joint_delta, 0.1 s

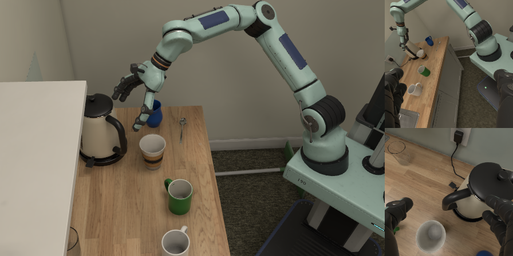R joints -76 -34 -80 89 -84 70 89, 538 -694 254, 54 -24 -81, -40 -92 0, 128, tips 0 -76 178, 15 74 179, -15 74 179. L joints -19 2 -4 86 -7 118 -62, 394 70 481, -21 -76 -61, -79 50 -35, 152, tips 0 92 177, 15 -91 178, -15 -91 178. Torso joints 494. Camera 1157 -3 1099, -58 -41 -71, -62 78 6

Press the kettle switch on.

R397516422438502542488491t500509501i500494501m500494501 L500501500499499501500500
